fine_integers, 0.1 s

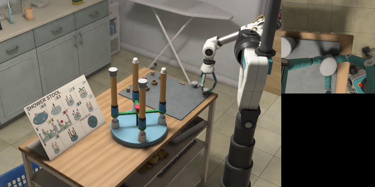R 176 -561 31, 0 0 -100, -55 83 0, 27, tips 0 -18 197, 17 11 198, -18 11 198. Base. Camera 316 1627 1383, 10 -84 -54, -99 -12 0
17576,-56062,3145,9100,-30051,-24,2721,0,-1820,19715,1745,1068,19831,-1839,1086,19826,0,0,0

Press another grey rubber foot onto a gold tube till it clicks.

17572,-56087,3619,9098,-30045,-28,1173,0,883,18718,-1855,-1132,18031,1861,-1014,18026,-7,7,0
